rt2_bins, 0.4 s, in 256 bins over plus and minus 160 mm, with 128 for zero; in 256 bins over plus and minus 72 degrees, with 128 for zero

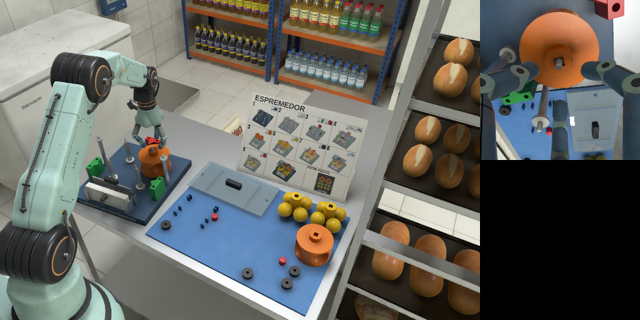R 542 195 172, 0 1 -100, 80 -61 0, 50, tips 0 -33 147, 29 17 147, -28 16 147. Base. Camera -236 -592 1022, 65 37 -66, 50 -87 1

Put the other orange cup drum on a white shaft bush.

0 124 62 153 128 128 128 162 128 128 128 128 128 128 128 128 128 128 128 128
